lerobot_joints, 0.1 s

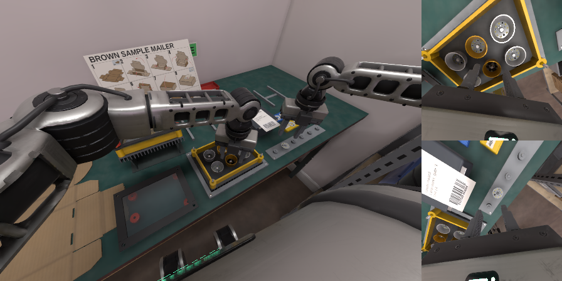R joints 77 93 -86 119 -93 82 -115, 318 -415 97, 0 0 -100, -63 -78 0, 41. L joints 86 -24 -102 67 91 -79 53, 327 -197 62, 0 1 -100, -62 -78 0, 51. Torso joints 352. Base. Head -23 50. Camera 111 -30 461, 59 -25 -77, -39 -92 0
{"right_j1.pos": 77.4, "right_j2.pos": 93.2, "right_j3.pos": -86.0, "right_j4.pos": 118.7, "right_j5.pos": -93.4, "right_j6.pos": 82.4, "right_j7.pos": -115.4, "right_grip.pos": 37, "left_j1.pos": 86.3, "left_j2.pos": -23.6, "left_j3.pos": -101.9, "left_j4.pos": 67.5, "left_j5.pos": 91.0, "left_j6.pos": -79.5, "left_j7.pos": 52.9, "left_grip.pos": 47, "t1.pos": 352.1, "forward.pos": 0.0, "left.pos": 0.0, "turn_left.pos": 0.0, "pan.pos": -22.7, "tilt.pos": 49.9}

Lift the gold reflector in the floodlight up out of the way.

{"right_j1.pos": 77.3, "right_j2.pos": 93.2, "right_j3.pos": -86.1, "right_j4.pos": 118.7, "right_j5.pos": -93.5, "right_j6.pos": 82.2, "right_j7.pos": -115.4, "right_grip.pos": 37, "left_j1.pos": 83.0, "left_j2.pos": -23.9, "left_j3.pos": -101.7, "left_j4.pos": 66.2, "left_j5.pos": 87.8, "left_j6.pos": -79.7, "left_j7.pos": 52.5, "left_grip.pos": 47, "t1.pos": 353.0, "forward.pos": 0.0, "left.pos": 0.0, "turn_left.pos": 0.0, "pan.pos": -22.6, "tilt.pos": 49.9}
